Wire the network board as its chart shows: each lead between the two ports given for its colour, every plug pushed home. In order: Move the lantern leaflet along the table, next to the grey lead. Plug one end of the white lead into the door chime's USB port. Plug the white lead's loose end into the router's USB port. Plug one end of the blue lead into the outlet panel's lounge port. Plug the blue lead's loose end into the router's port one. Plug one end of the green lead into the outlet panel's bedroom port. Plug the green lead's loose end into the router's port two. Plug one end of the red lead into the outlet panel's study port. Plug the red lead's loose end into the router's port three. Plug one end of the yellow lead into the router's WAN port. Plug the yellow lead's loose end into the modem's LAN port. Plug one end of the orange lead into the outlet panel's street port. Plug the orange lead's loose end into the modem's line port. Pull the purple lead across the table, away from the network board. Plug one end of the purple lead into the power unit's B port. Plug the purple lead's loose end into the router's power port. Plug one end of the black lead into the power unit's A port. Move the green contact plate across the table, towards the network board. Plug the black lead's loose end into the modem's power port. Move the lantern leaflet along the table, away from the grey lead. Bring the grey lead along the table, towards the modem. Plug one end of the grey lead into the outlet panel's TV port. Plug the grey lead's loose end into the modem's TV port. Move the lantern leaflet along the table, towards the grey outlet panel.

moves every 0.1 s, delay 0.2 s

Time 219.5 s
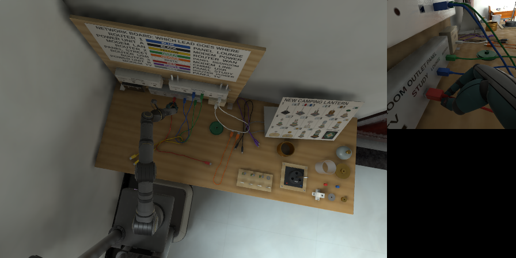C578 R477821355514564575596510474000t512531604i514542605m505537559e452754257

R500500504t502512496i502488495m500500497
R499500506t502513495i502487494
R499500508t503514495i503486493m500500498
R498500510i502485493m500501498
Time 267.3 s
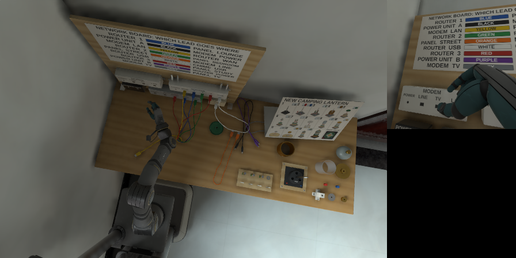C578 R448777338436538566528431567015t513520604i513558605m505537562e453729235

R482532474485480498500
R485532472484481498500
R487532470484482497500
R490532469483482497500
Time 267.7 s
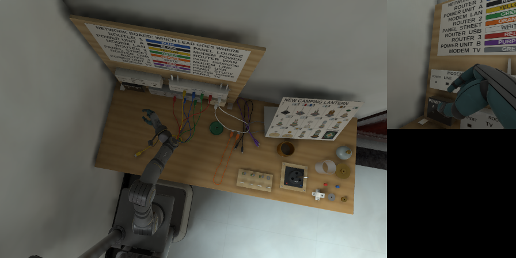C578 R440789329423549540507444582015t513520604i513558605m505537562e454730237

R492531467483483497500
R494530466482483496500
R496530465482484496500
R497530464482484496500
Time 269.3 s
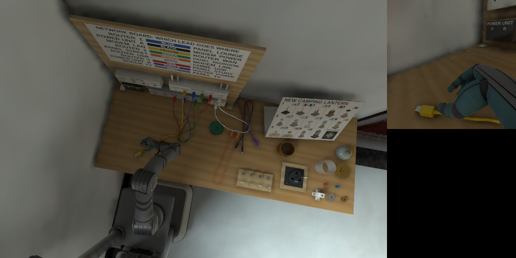C578 R432829292428560465456500590015t513520604i513558605m505537562e454740247

R482517478500488500500t500501500i500499500
R484518481500490500500t500503500i500498500
R490517488t501508498i501493498m500500498
R494514494t500499500i500501500m500500501
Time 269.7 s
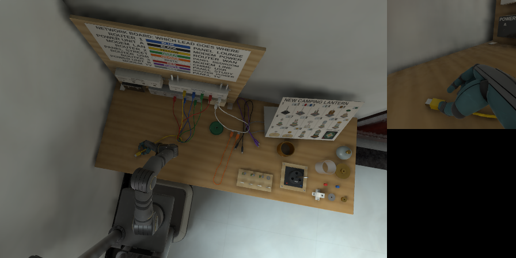C578 R428832286432560458448500585012t513523604i513557605m505537562e453741248

R498509498t500505499i500496499m500499500
R499505499t500509498i501492498m500500497
Rt501513497i502488497m500500497
Rt501511496i502489497m500500497
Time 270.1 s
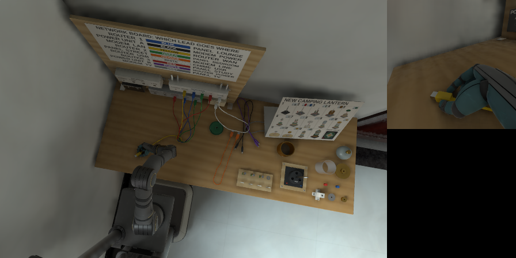C578 R426837284433560456445500583006t513527603i513554604m506536562e452744251

Rt500509497i501491498m500500497
Rt500505499i500494499
Rt501509497i501490497m500500497
Rt501515495i502485495
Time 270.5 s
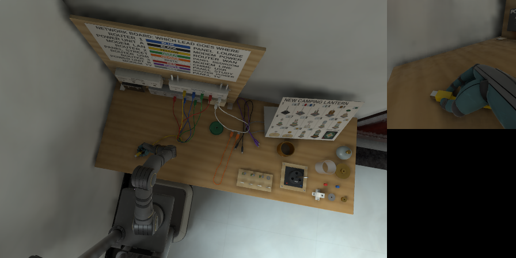C578 R426837284433560456445500583003t513529603i514552604m506537557e452744251

Ri502485494m500500498
Rt502517494i503484494m500501498
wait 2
R501492500t501516494i502483494
R501479500
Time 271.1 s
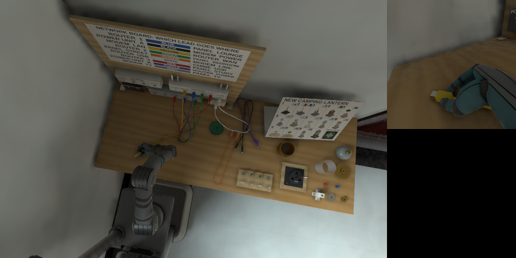C578 R426837284433560456445500583003t513529603i514552604m506537554e452744251

R502466503500504500500
R505460509500511500500
R508463514500519500500
R509469517499523500500
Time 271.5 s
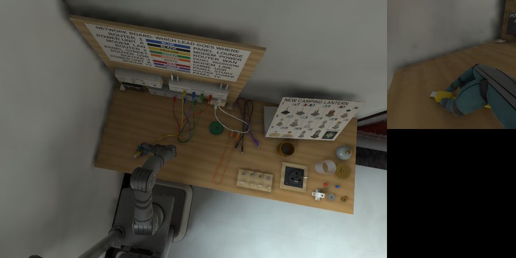C578 R426832284433560456445500584003t513529603i514552605m506538553e452740248

R509476517499525500500
R509481518500525501500
R510484517500526500500
R510485517500525500500
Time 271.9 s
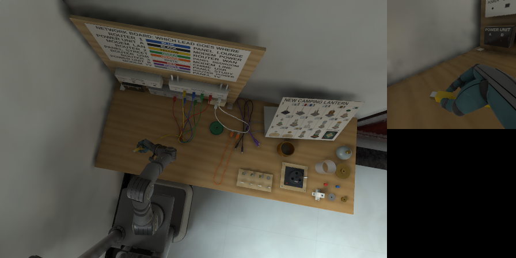C578 R428821290425560473466500594003t513529603i514552605m506538553e451731239

R509485517500525500500
R508485518500525500500
R508486518500525500500
R508486517500525500500
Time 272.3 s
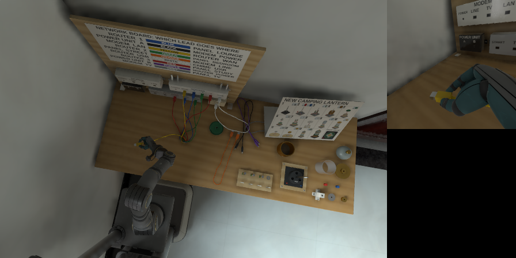C578 R431816296420560495494500600003t513529603i514552605m506538553e451726232

R508486517500525500500
R508485518500525500500
R507485518500526500500
R507485518500526500500
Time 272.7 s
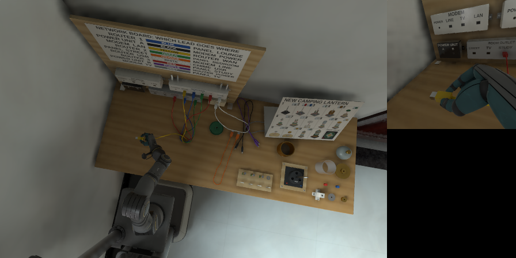C578 R434811303422560518523500597003t513529603i514552605m506538553e449723224

R507486517500526500500t503516494m500500499
R507486518500525500500
R507486518500525500500
R507485518500525500500
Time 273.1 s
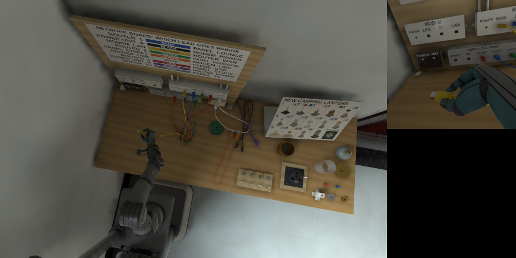C578 R436806310431560540550500586003t513529603i514552605m506538553e447720218

R507485518500525500500
R507485519500525500500
R507486519500526500500
R506486519500526500500
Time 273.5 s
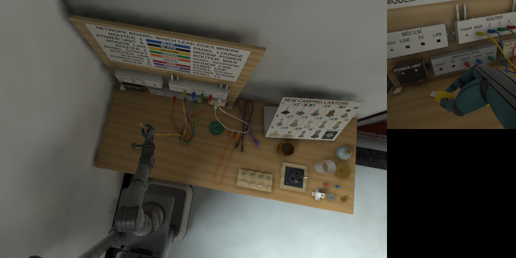C578 R439801316445560558573500569003t513529603i514552605m506538552e445719215

R506486519500526500500
R507486519500526500500
R507486520500526499500
R507486520500526500500
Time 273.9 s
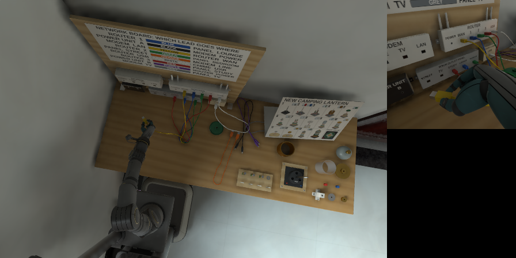C578 R441797322461560570587500549003t513529603i514552605m506538552e440720216

R507487521500526500500
R507487522500526500500e479515523
R507488525499526500500e478520529
R508488530499526500500
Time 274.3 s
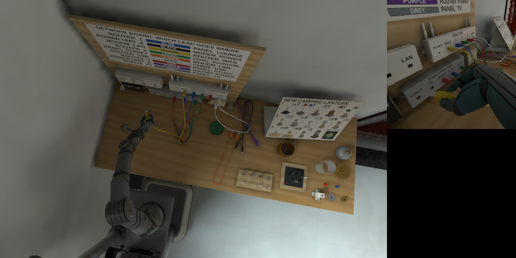C578 R444791330486560579598500518003t513529603i514552605m506538552e434723222

R509493539500522500500
R511499552500516500500
R512504558
R512504556
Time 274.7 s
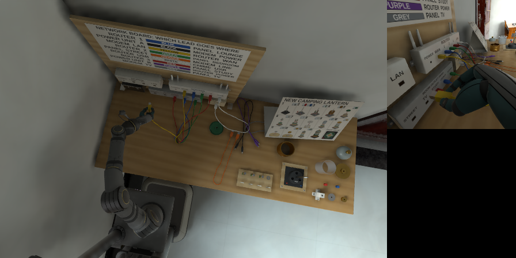C578 R447788339509560579599500489003t513529603i514552605m506538552e428730233

R509502542
R506500524501500500500
hold
hold
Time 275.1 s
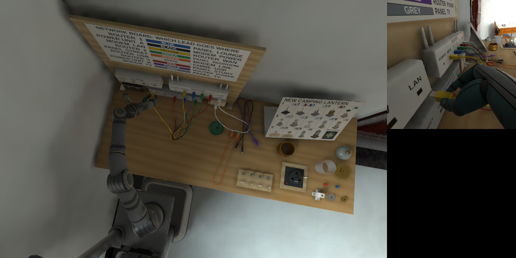C578 R451789357515561578598500481003t513529603i514552605m506538552e428745248

hold
hold
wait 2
R502498500
hold
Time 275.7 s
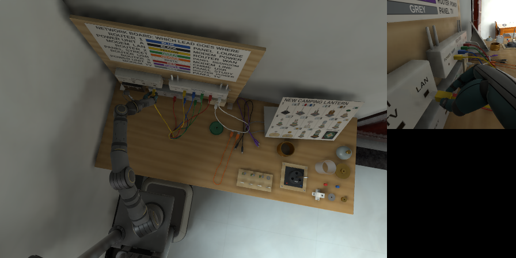C578 R452789360515560578598500481003t513529603i514552605m506538552e429747250

hold
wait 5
R499500503500503500500
R498500505500505500500
R498500506
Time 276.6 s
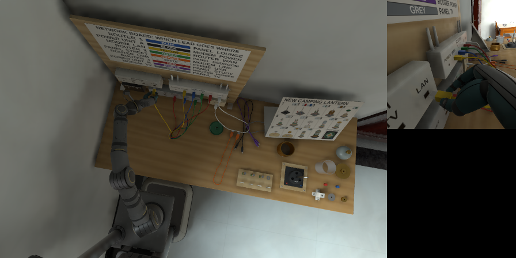C578 R452789360515560578598500481003t513529603i514552605m506538552e429747250

R500500504
R501500503
R502500503
R502500503
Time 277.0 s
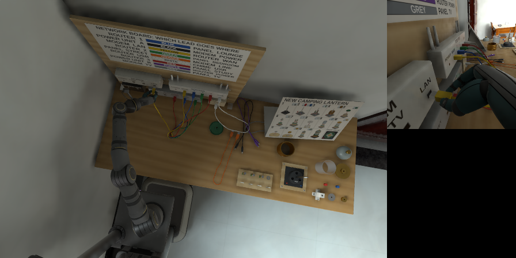C578 R451789361519560577597500477003t513529603i514552605m506538552e429752253

R502500503
R501499503
R501499503
Ri503482492
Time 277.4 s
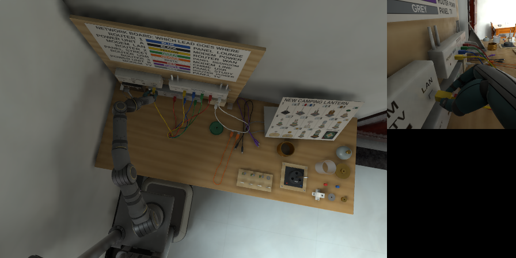C578 R452789362519560577597499477003t514529603i514552605m506538552e429753254

hold
hold
hold
hold
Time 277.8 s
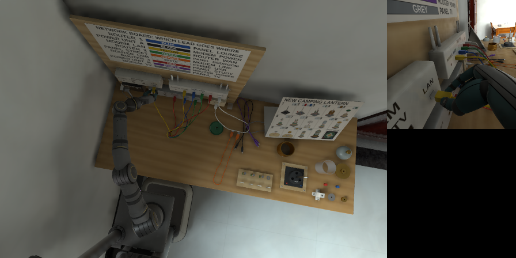C578 R452789363519560577597500477001t514530603i516550605m506538552e429754254

R499500502t503519493i500479490
R498500503t503520492i500478489
R498500504
R499500505t504522491i503479490
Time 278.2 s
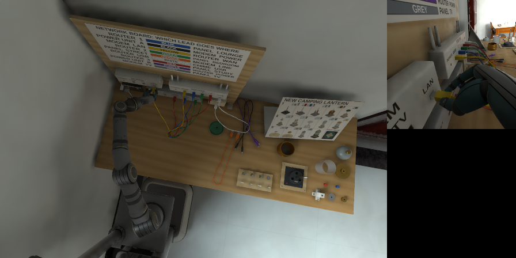C578 R452789363519560577597500477003t514529604i515551605m506538552e429754254

R500501506
R500501507
hold
R500501505
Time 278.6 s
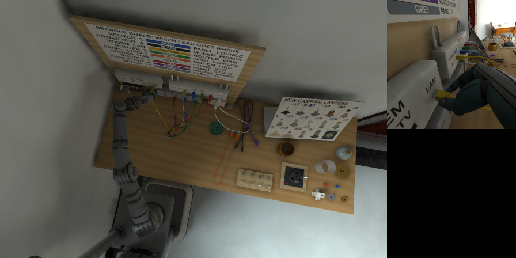C578 R451789364519560577597500476003t515528604i514551605m506538552e429756255

hold
hold
hold
R502500502t502516494i502483493
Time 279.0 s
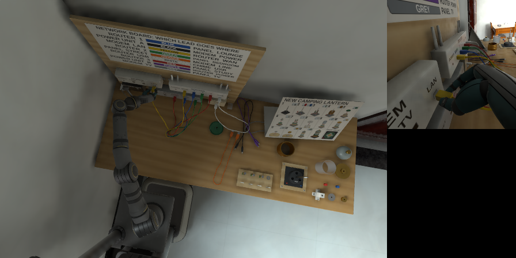C578 R451789364519560577597500476003t514529604i514551605m506538552e430757256

R503499500500500500500t501506498i501494498
R503500497t500499500i500501500
R503501494i501501500
R502503491t500499500i500502500
R502504488t500499500
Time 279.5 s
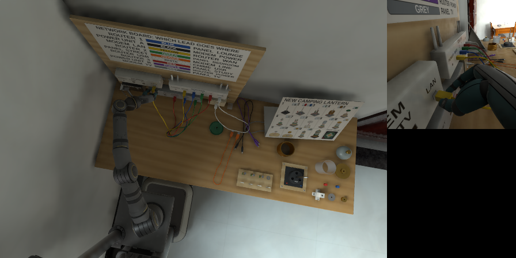C578 R451789364519560577597499476006t514527604i514553605m506538552e430756255

R502503490t500499500
hold
Ri500499500
Rt500500499
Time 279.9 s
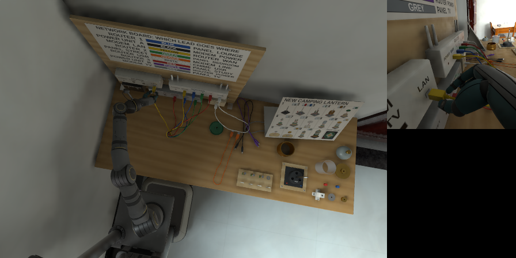C578 R452790360519560577597499476008t514525604i514554605m506538552e429751253

R501500499
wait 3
Rt498502501i499498501m499499510
hold
Rt499503501i500497500m500500508
Rt500504500i501494500
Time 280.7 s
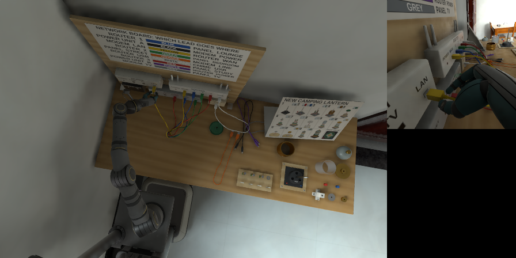C578 R452790360519560577597499476007t514525604i514553605m505537554e429751252

Rt501500500i500494500
Rt500499500i500495500
Rt500504499i500496498
Rt500509498i501494497m500500498
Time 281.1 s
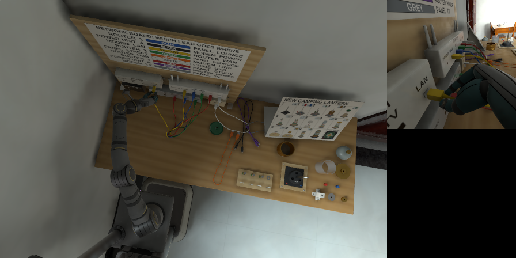C578 R452790360519560577597499476003t513527605i514549606m505537562e429751252

Rt501509498i501494498m500500497
Rt501508498i501494498
Rm500500497
hold
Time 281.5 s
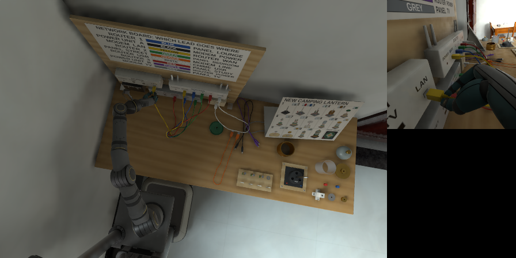C578 R452790360519560577597499476000t512530604i514545605m505537561e429751252

R501499502i501494498m500500497
R501500503
R501500505t501507498i501493498m500500497
R500500507t502509497i502491496
R500500509t502511496i502489495m500500498
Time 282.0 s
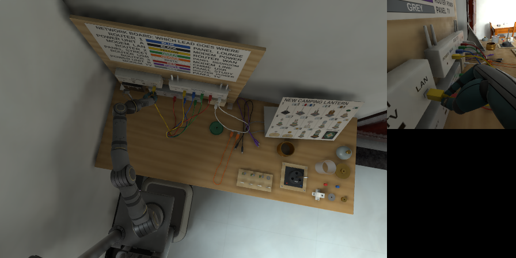C578 R452790360519560577597499476000t512531604i514545605m506537557e429751252

R500501510t503512496i503487495m500500498
R500501511t503513495i503485494m500501498
R500502511t503514495i502483493
R499500512
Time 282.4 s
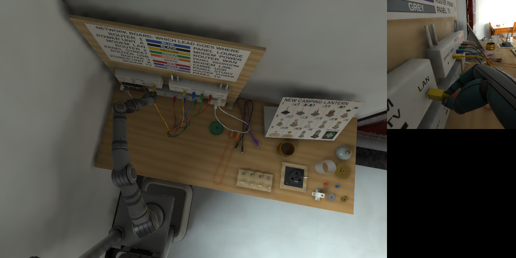C578 R451790361520561577597499476000t511533603i514546605m506537554e429753254

hold
Rt504513495
Ri501484492
hold
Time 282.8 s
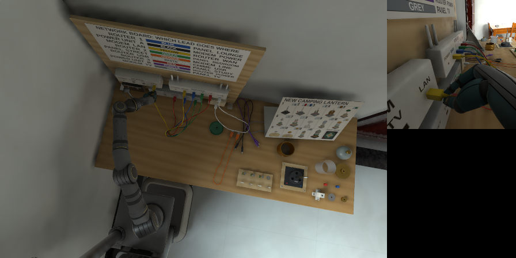C578 R452790361521561577597499475000t510535603i516544605m506538553e429756255

hold
R501501504500499501500
R503500499500500500500t505506498i502490496m500500502
Rt504494501i500503500m500499503
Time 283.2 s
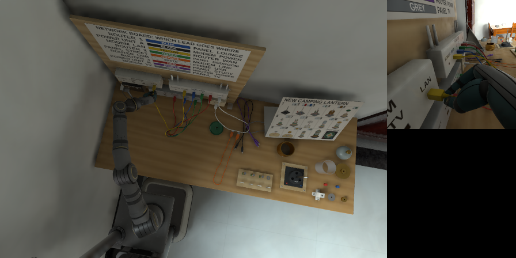C578 R452790362521561577597499475000t509536602i514545605m506538553e429756255

R503498498500500500500t503486502i498512501m500499508
R501495491t503486502i498515501m500500506
R499491481t503488501i498515501e493476483
R495485467i499506500m500500502
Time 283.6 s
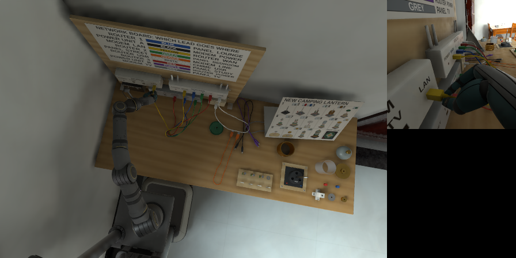C578 R452790361521560577597499474000t511530604i514546604m506537556e429753254

R492480458t500499500i500501500
R492476452i500498500
R493477454t499502500m500500501
R496483467
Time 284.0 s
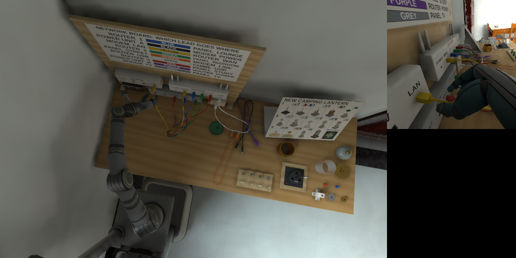C578 R451786353521560577597499475017t514519605i512559605m506537561e427743246

hold
hold
R500500499
hold
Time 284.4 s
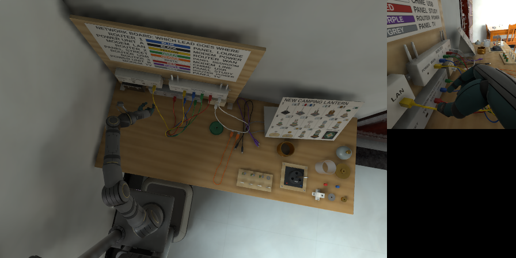C578 R448780341520560577597499475014t513521605i513558606m506537562e427733236

hold
R502497478
R506496459500501500500
R523501450
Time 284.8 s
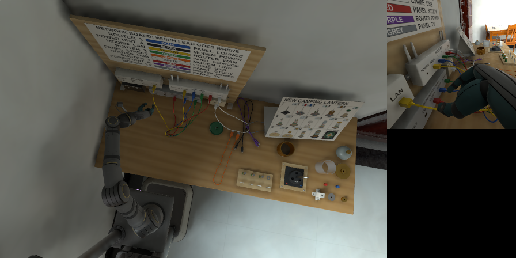C578 R448780340521561577597499475014t513521605i513558606m506537562e427733236

R543510458500503500500
R559519471
R566523478499504501500
R567524480500504501500e512496496
